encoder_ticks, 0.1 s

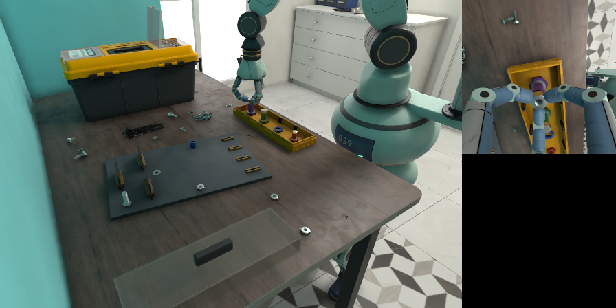R joints 44 16 126 12 32 168, 245 -270 53, -3 -1 -100, -75 66 1, 19, tips 0 -18 132, 15 8 132, -15 8 132. Torso joints 161. Base. Camera 835 505 453, -46 -71 -53, -83 55 -1
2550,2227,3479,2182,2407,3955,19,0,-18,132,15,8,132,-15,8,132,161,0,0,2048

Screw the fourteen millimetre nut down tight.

2549,2227,3477,2181,2408,3941,18,0,-19,132,16,9,132,-15,9,132,161,0,0,2048
